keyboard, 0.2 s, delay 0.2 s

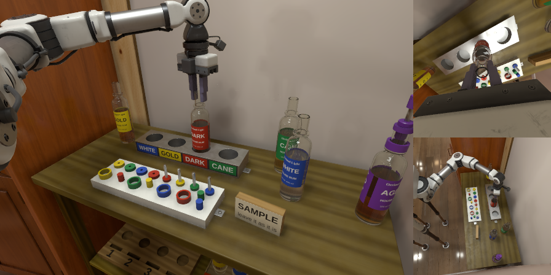R -31 231 673, 0 100 0, 77 0 -63, 25. Base. Camera 457, -2 48 88, 100 4 0

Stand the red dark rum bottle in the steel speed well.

> z31
